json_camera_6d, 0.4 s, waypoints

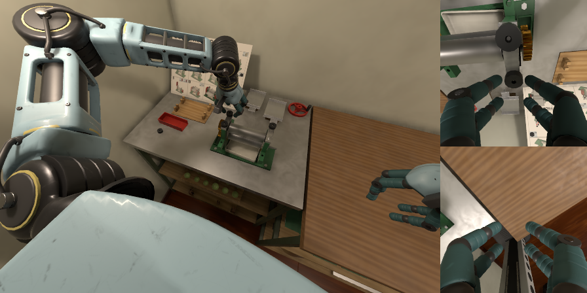R 385 125 333, 0 55 83, 52 71 -48, 32, tips 19 -24 131, 19 24 131, -19 24 131, -19 -25 131. L 44 -144 556, 15 29 94, -89 -39 26, 30, tips 19 23 131, 19 -24 131, -19 -23 131, -19 23 131. Base. Head 29 56. Camera 562, 0 -56 -83
{"right": {"position": [0.385, 0.125, 0.333], "rotation": [0.857, -0.431, 0.283, 0.515, 0.712, -0.477], "gripper": 0.032, "thumb": [0.019, -0.024, 0.131], "index": [0.019, 0.024, 0.131], "middle": [-0.019, 0.024, 0.131], "ring": [-0.019, -0.025, 0.131]}, "left": {"position": [0.044, -0.144, 0.556], "rotation": [-0.441, 0.874, -0.202, -0.885, -0.386, 0.259], "gripper": 0.030, "thumb": [0.019, 0.023, 0.131], "index": [0.019, -0.024, 0.131], "middle": [-0.019, -0.023, 0.131], "ring": [-0.019, 0.023, 0.131]}, "base": [0.000, 0.000, 0.000], "head": [0.498, 0.979]}

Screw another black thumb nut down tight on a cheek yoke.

{"right": {"position": [0.385, 0.125, 0.333], "rotation": [0.857, -0.431, 0.283, 0.515, 0.712, -0.477], "gripper": 0.032, "thumb": [0.019, -0.025, 0.131], "index": [0.019, 0.024, 0.131], "middle": [-0.019, 0.025, 0.131], "ring": [-0.019, -0.025, 0.131]}, "left": {"position": [0.040, -0.146, 0.558], "rotation": [-0.192, 0.951, -0.243, -0.979, -0.169, 0.114], "gripper": 0.030, "thumb": [0.019, 0.023, 0.131], "index": [0.019, -0.023, 0.131], "middle": [-0.019, -0.023, 0.131], "ring": [-0.019, 0.022, 0.131]}, "base": [0.000, 0.000, 0.000], "head": [0.497, 0.979]}
